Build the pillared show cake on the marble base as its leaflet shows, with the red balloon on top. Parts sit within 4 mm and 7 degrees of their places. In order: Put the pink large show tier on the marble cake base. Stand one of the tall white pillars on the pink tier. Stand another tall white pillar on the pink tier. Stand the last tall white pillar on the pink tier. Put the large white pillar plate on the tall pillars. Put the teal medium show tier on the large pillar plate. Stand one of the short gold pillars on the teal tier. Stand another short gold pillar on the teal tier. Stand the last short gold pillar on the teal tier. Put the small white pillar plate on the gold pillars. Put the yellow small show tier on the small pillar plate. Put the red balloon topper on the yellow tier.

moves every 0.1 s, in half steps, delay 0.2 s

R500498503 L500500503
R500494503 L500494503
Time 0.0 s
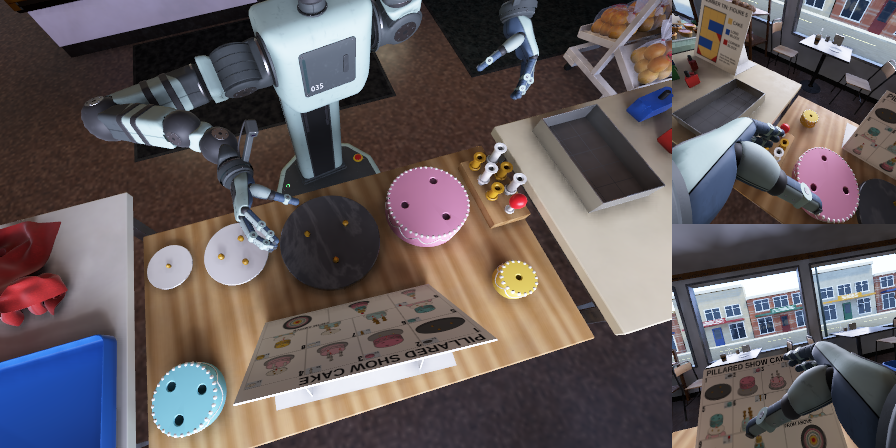C566 R471626309586535464474470408081t513490603i518589604m503590605r489590602e370626371 L579623385444556440417465544081t513510603i518411604m503411605r489410602e532560427

R500482503e500482500 L500482503e501484498
R500464503e500464500 L500466503e503466500
R502448504e501452498 L502452504e500454500
R502444504e503448497 L502444504e497454503
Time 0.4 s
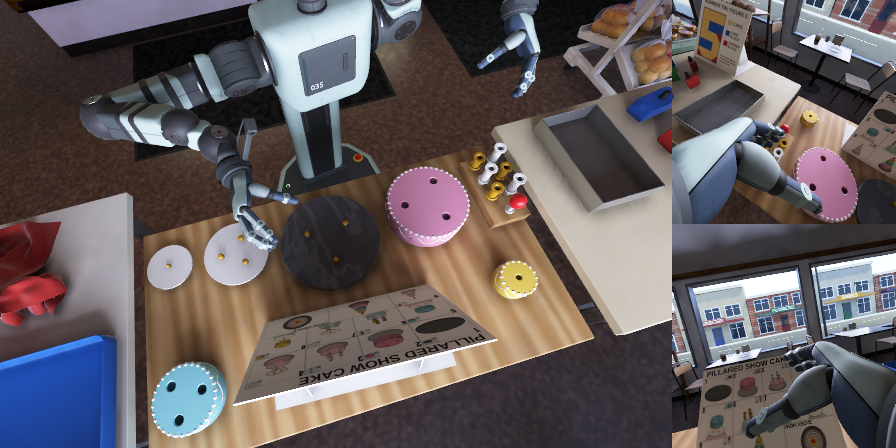C566 R471624309586535464474470408081t513490603i518589604m503590605r489590602e370625371 L579620385444556440417465544081t513510603i518411604m503411605r489410602e531559428

R502450504e503452497 L502450501e499456502
R500452503e501454498 L502456501e500458500
R500458503e500458500 L500458503e501460498
R502456501e500458500 L500458503e501458498
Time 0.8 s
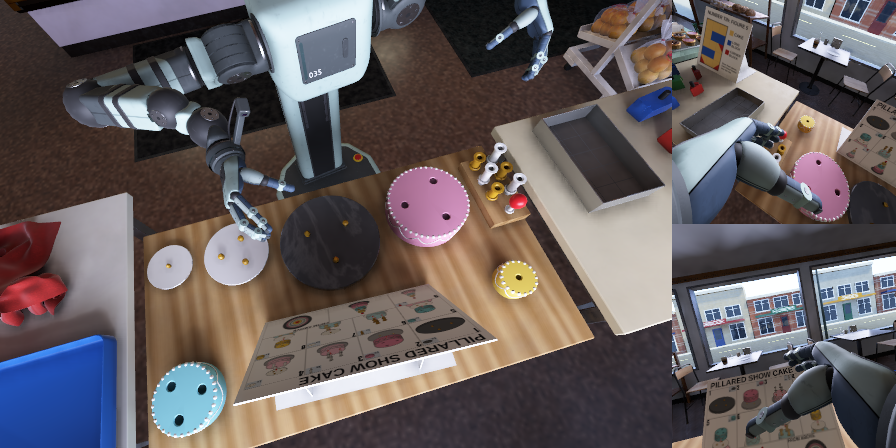C566 R471612309586536465474470408081t513490603i518589604m503590605r489590602e371612371 L579609385444556440417465544081t513510603i518411604m503411605r489410602e531547428

R500458503e500458500 L500458503e501458498
R500462503e499462502 L500464503e505460497
R500474503e499470502 L502476504e508466494
hold
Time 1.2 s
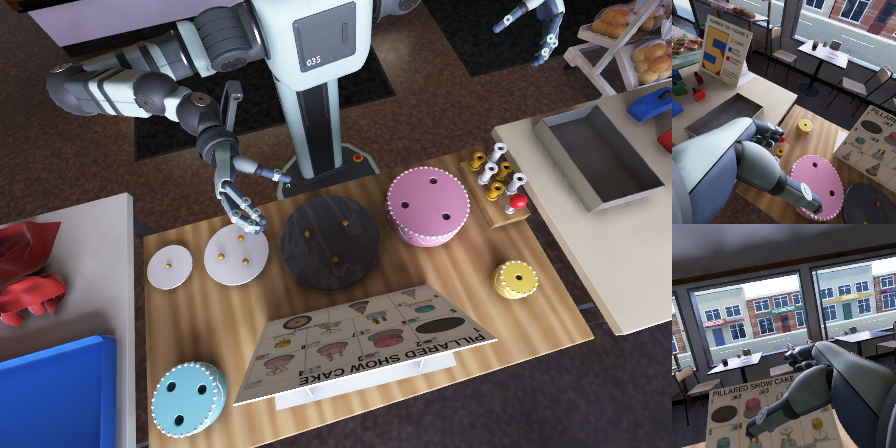C566 R471603309587535464474470408081t513490603i518589604m503590605r489590602e371604371 L579600385444556440417465544081t513510603i518411604m503411605r489410602e531538428

hold
hold
hold
hold
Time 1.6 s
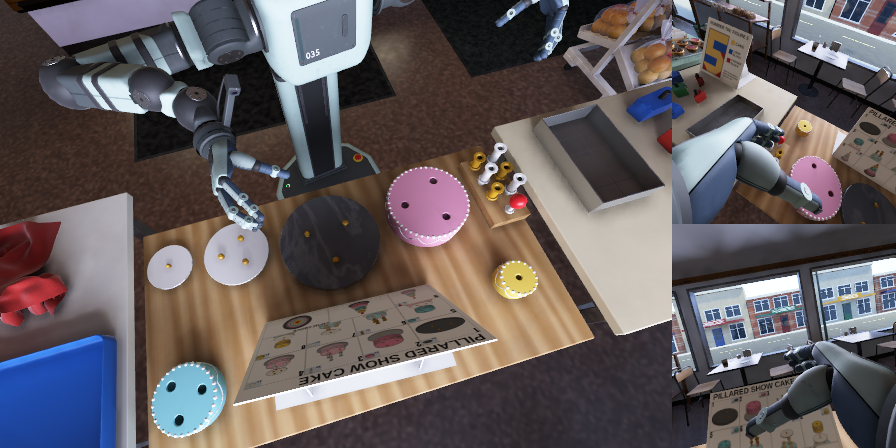C566 R471603309586535464474470408081t513490603i518589604m503590605r489590602e370602371 L580599385444556440417465544081t513510603i518411604m503411605r489410602e532536427

L500498503 B497499498
B487496493
B472492485
B458488478
B449485473
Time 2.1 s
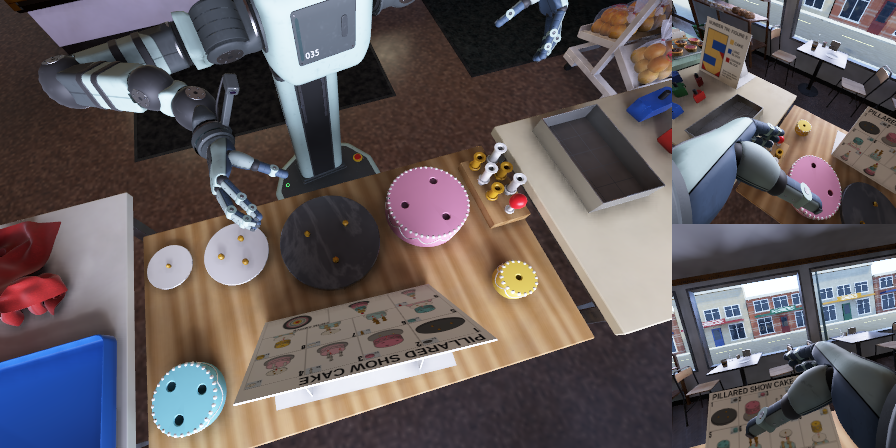C566 R470603309586536464474470408081t513490603i518589604m503590605r489590602e369602374 L579600385443556440418464544081t513510603i518411604m503411605r489410602e530536428

B446484471
B448485472
B456487476
B469491483
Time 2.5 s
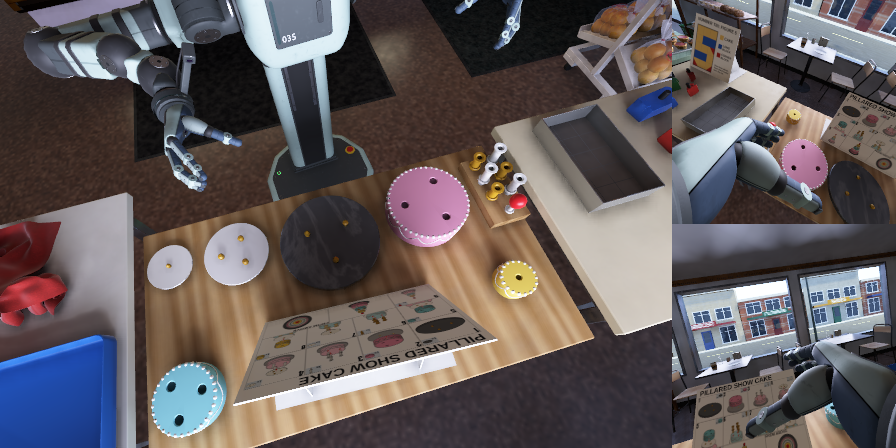C566 R442602331583535457466470411081t513490603i518589604m503590605r489590602e346602404 L557598396439556445422465551081t513510603i518411604m503411605r489410602e512536444

B485496492
hold
hold
hold
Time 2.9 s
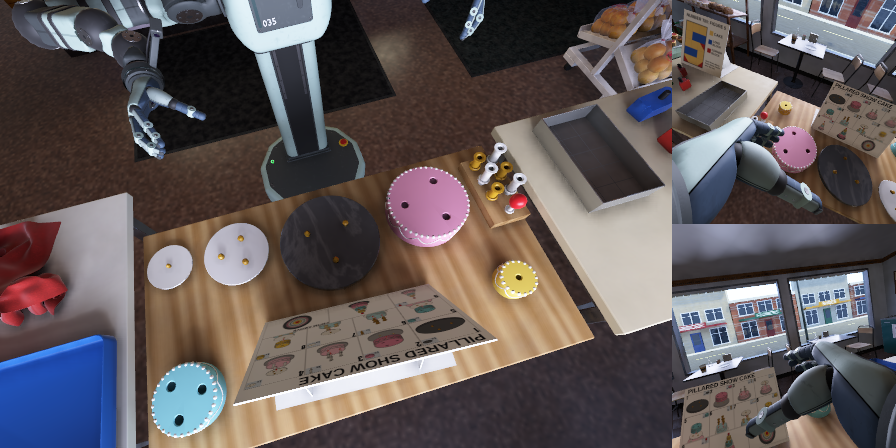C566 R430602341581535453462470412081t513490603i518589604m503590605r489590602e339601415 L547599402436556447424465555081t513510603i518411604m503411605r489410602e507536449

hold
hold
hold
hold
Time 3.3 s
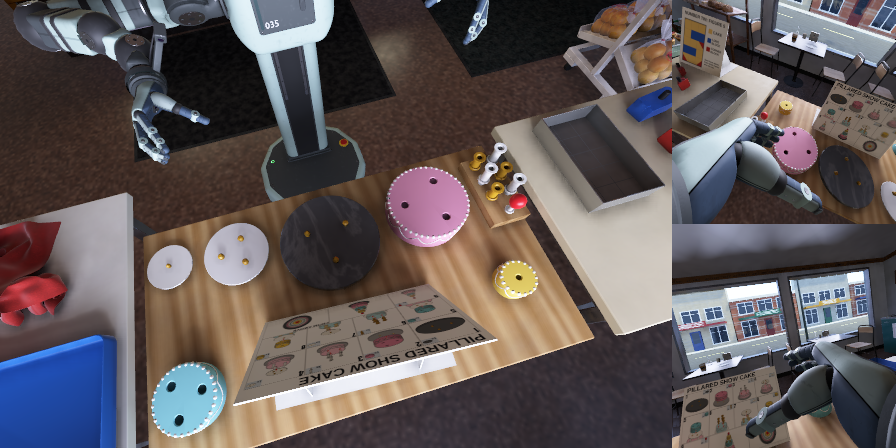C566 R431603339581535453463470412081t513490603i518589604m503590605r489590602e339602415 L549599400436556448424464554081t513510603i518411604m503411605r489410602e506536449

hold
hold
hold
Lt502499500i500499500
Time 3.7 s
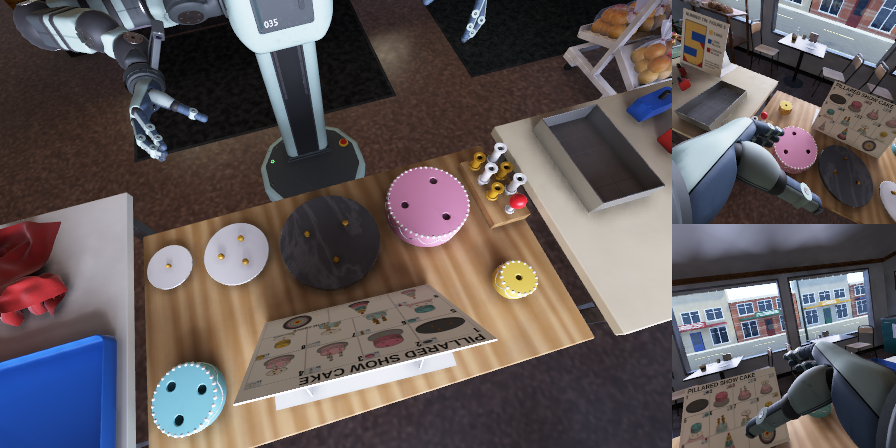C566 R431602340581535453463470412081t513490603i518589604m503590605r489590602e339602415 L548599401436556448424465554081t513510603i518411604m503411605r489410602e506536449

Lt523485502i501495498m500495499r500499500
Lt545460494i502481490m500484497r499491497
Lt546437477i504473482m500474491r498480490
Lt520426463i504478483m500470484r497476486
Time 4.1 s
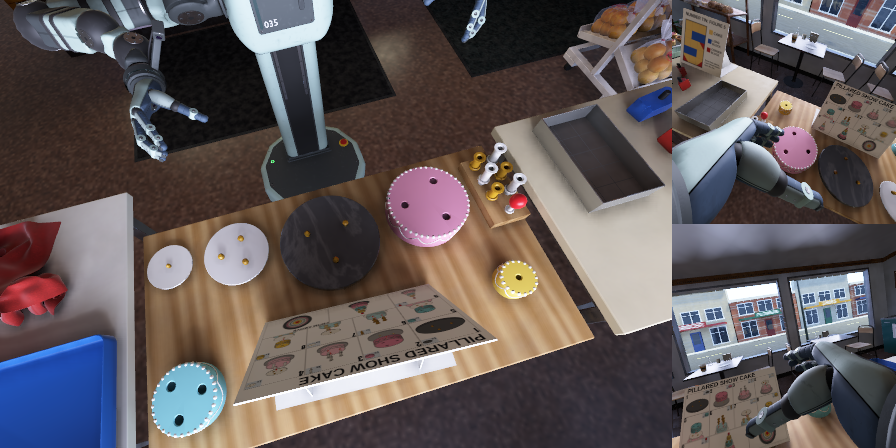C566 R431602340581535453463470412081t513490603i518589604m503590605r489590602e339602415 L548599401436556447424465554081t528503605i518408603m503407605r489409602e506536449

Lt491439465i502488488m500478485
Lm500489491r498491493
Lm500496495r499496496
Lt492495498i501497496r499498497
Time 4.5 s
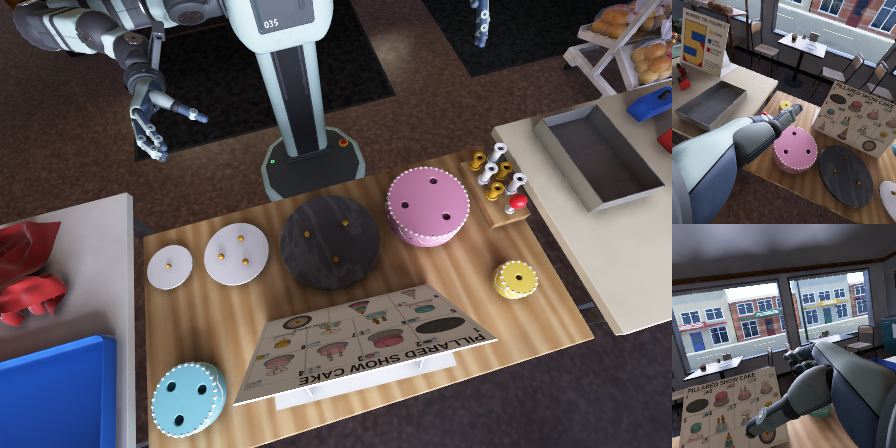C566 R431602340581535453463470412081t513490603i518589604m503590605r489590602e339602415 L548599401436556448424465554030t559421566i522384587m503374589r486384588e506536449

Rt502501500i500501500 Lt496498500
Rt523515502i501505498m500505499r500502500 Lt498499500
Rt545540494i502519490m500516497r499510496 Lr500496496
Rt547563477i504527482m500526491r498520490 Lt499500500
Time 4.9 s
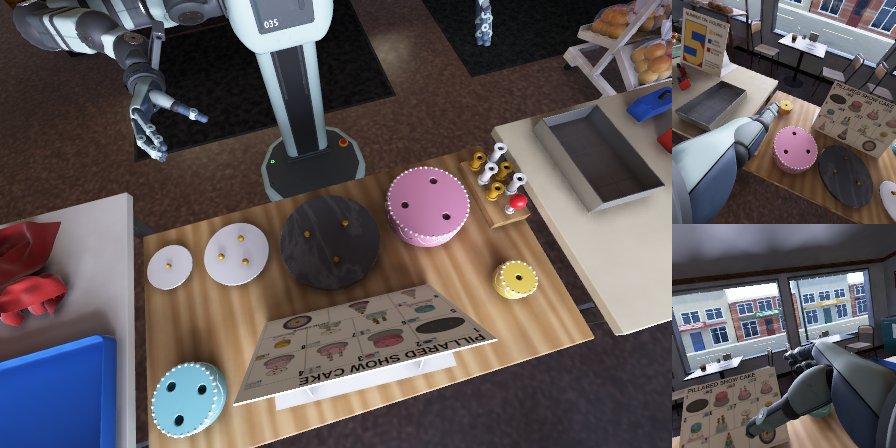C566 R431602340581535453463470412081t515491604i518589604m503590605r489590602e339602415 L548599401436556448424465554023t547413563i522383586m503372586r486383587e506536449

Rt520574463i504522483m500530484r497522487 Li500497496
Rt490561465i502512488m500521485r497520484 Lr500498497
Rm500511490r498511490 Lr499498497
Rm501505495r499507493
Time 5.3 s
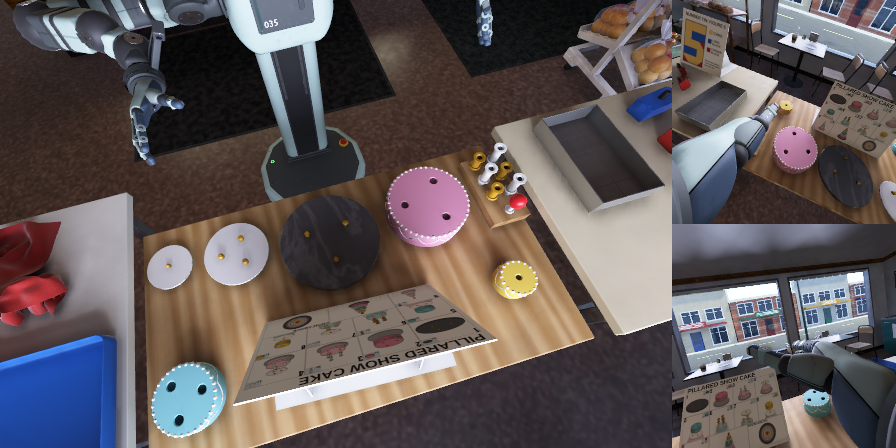C566 R431602340581535453463470412052t568551583i521614589m503617596r488609593e339602415 L548599401436556448424465554023t546413563i522383586m503371585r486379584e506536449

Rt492505498i501504496
R510504503503498500500m500501499 L504504495499498502500
R536518504510496498500 L511516478499494504500e517500501
R564534502515494497500i500502497 L520532457498490509500e532504487
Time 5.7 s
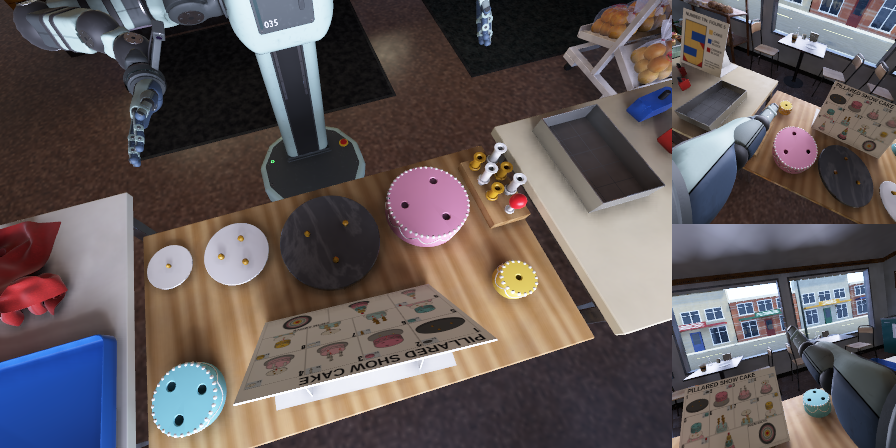C566 R431602340581535453463470412024t549586563i522617586m504629586r486622582e339602415 L548599401436556448424465554024t546413563i522382585m503371585r485380584e506536449

R588548501521490497500i500502497 L528552442497486510500
R598554501525488495500 L530572439495484512500
R600558503528488495500 L525582442495482512500
R600558505527488496500 L520588451494482513500
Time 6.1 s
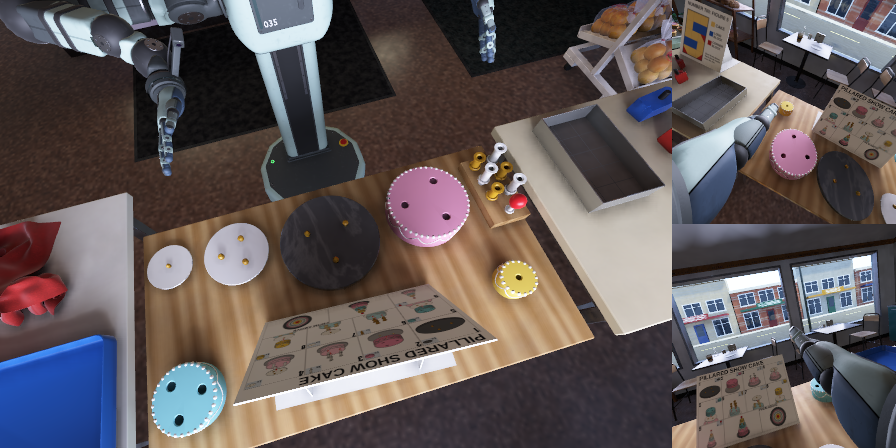C566 R443609340584538461466480408024t547587563i522619583m503629586r486622581e346591406 L551605392437552443423461550024t546413563i522382585m503371585r485380584e512537446

R600556505525488495500 L515590460494482513500
R600556505525488495500 L513594466494482513500e556556437
R598556504526488493500 L511598468495482512500
R600556503526488493500e596508445 L510600469497482513500
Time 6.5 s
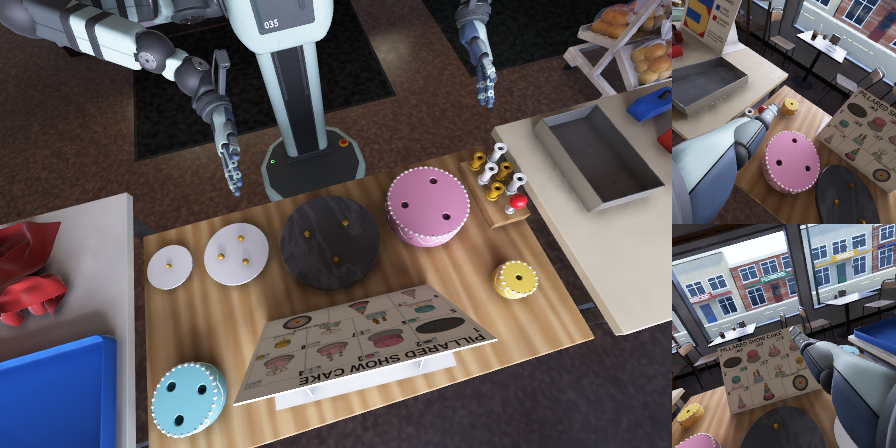C566 R464622341588541477474500403024t546587563i522619583m503629585r486622581e364578390 L556623381440544434421455542024t546413563i522382585m503371585r485380584e524545433

R600556503525490495500e595520449 L510598469497482513500
R598558504527488496500 L509596471495482512500
R598560504527488496500 L508588472495484512500
R597558503526488493500 L506572477497488510500
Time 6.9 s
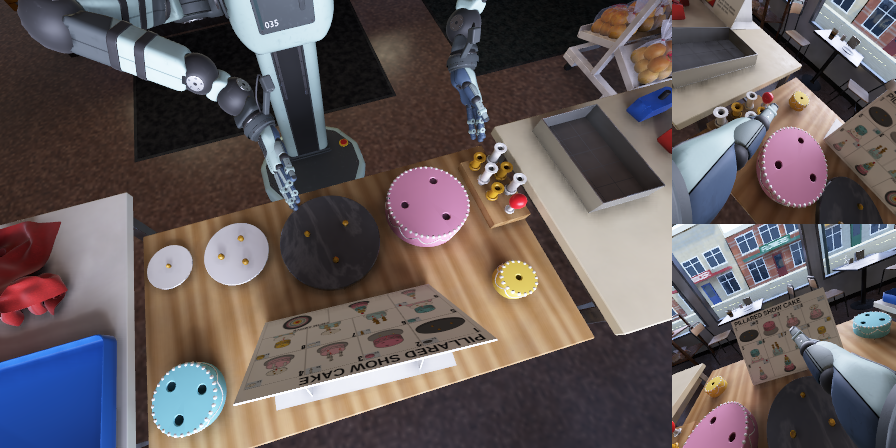C566 R485634342591540492483520404024t546587563i522619583m503629585r486622581e384579379 L559644373445536425421448533024t546413563i522382585m503371585r485380584e535559422

R598558504526488493500 L503546487498492506500
R597558503525490495500 L501522496499494502500
R595558502525490495500
R588552504525490495500 Li500497497
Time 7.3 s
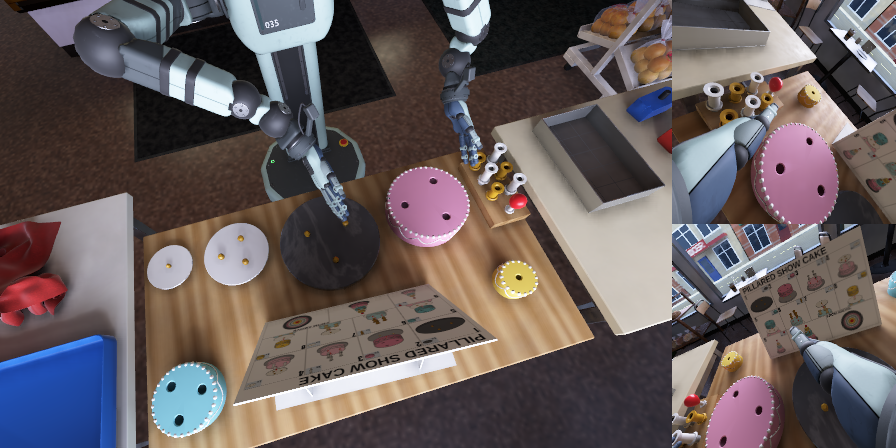C566 R509649343593536510493541409024t546587563i522619583m503629585r486622581e407589371 L561660367449530419422443528024t546413563i522382585m503371585r485379584e542572415

R571544502519492495500
R548530501513494497500
Li500498497r500498498
R502500501 Li500499498r500497497
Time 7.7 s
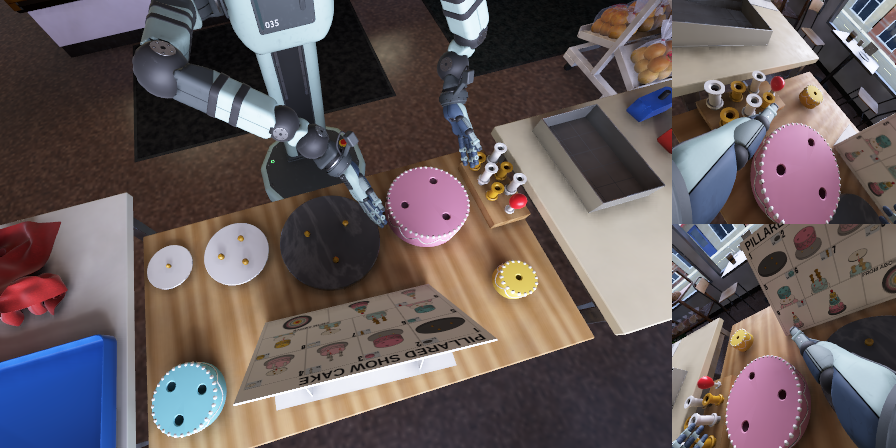C566 R526659343593531521501555417024t546587563i522619583m503629585r486622581e421599371 L561660367450530419422443527025t546413563i522380582m503371585r485379584e541572415

Li500501500
R497498500 Li500501501r500498497
hold
hold
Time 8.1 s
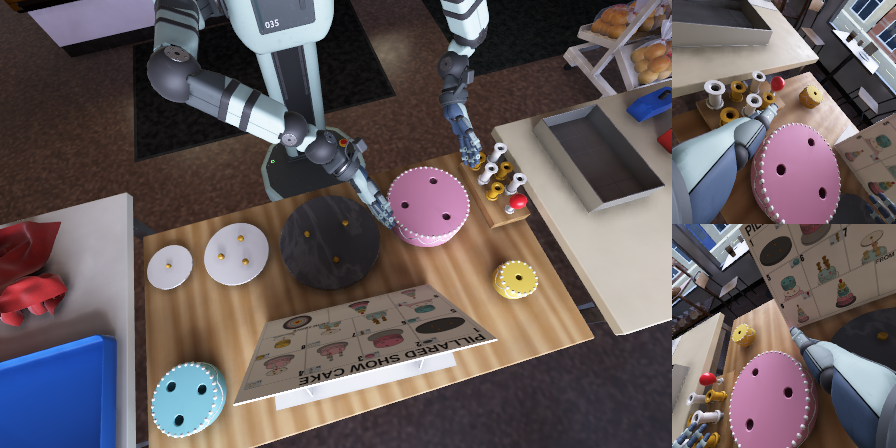C566 R528660344593530523501557418024t546587563i522619583m503629585r486622581e422599371 L561660367450530419422443527025t546413563i522379580m503371585r485378582e541572415

Lr500498498
R495496503 L496498502
hold
hold
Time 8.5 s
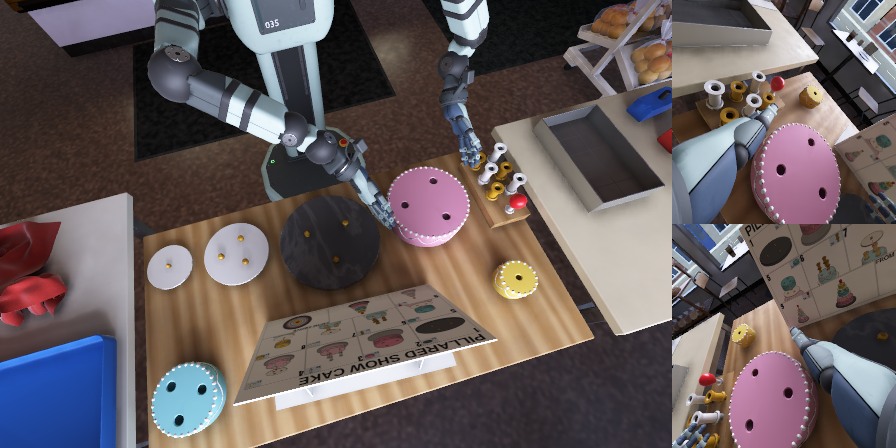C566 R528660343593531522501557418024t546587563i522619583m503629585r486622581e422599371 L561660367450530419422443527025t546413563i522380581m503371585r485377581e541572415

hold
R505518509 L493516496r500501500
R513538519 L486536491
R515558520501498498500 L486552491r500501501e505552478
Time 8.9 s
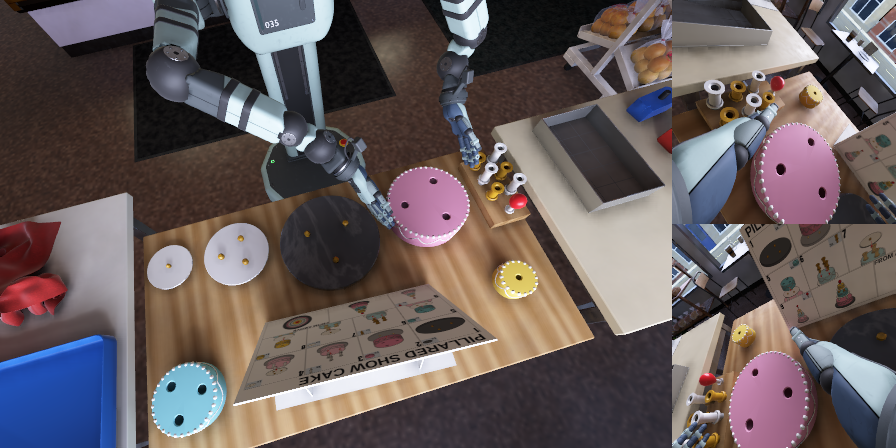C566 R528660344593530522501556417024t546587563i522619583m503629585r486622581e422599371 L560660367450530419422444527025t546413563i522380581m503371585r485377580e541573414

R511566517 L492560494e508558478
R504568511 L493560496500500500500e510558482
R504562508 L493554499e509554486
R506546508 L487536497
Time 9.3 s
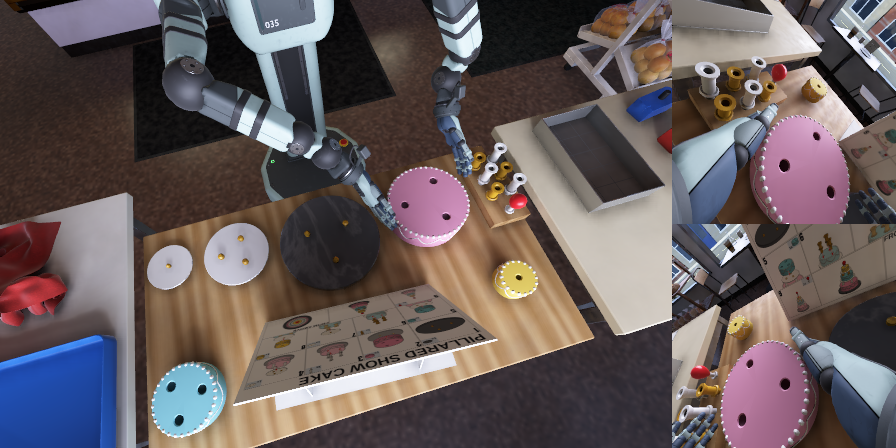C566 R530670347593530523502557418024t546587563i522619583m503629585r486622581e426606371 L558670365450530419422443527025t546413563i522380581m503371585r485378581e542581411

R512526513 L482518490
R516510516 L478506486
R519502518 L476500485
R523498519i500501499 L476498485
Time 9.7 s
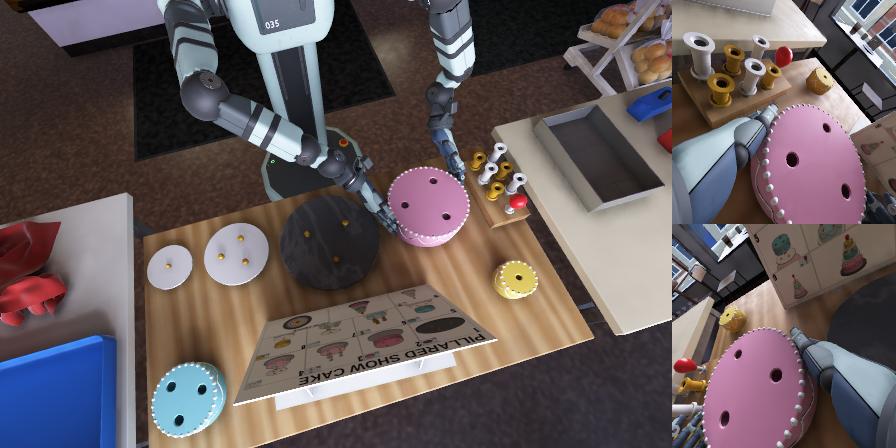C566 R533681349593530523503557418024t546587563i522619583m503629585r486622581e429614373 L556679364450530419422443527025t546413563i522380581m503371585r485378581e543588409

R525498523i500499500 L474496484
R522498521i500497503 L478496486i500502503m501501502r500503503
Ri500497503 L481496489497504503500i500503504r501503504
Ri500496504m500496505r499497504 Lm501504506
